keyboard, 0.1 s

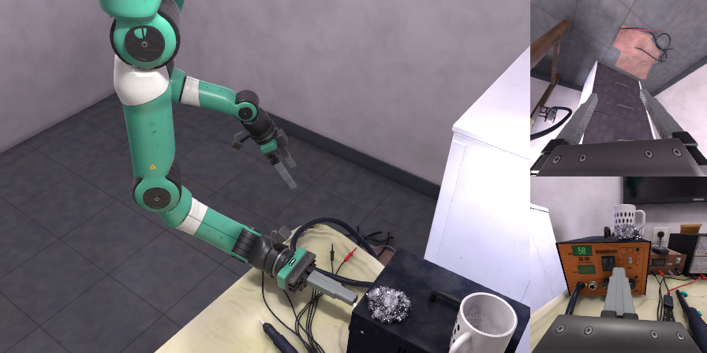R 152 866 702, 82 0 -58, -57 11 -81, 0. L 65 987 1222, 48 88 -1, 2 0 100, 80. Base. Camera 1668, 0 63 78, 100 1 0

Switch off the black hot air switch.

R> d4 f1 s2 k1 j1
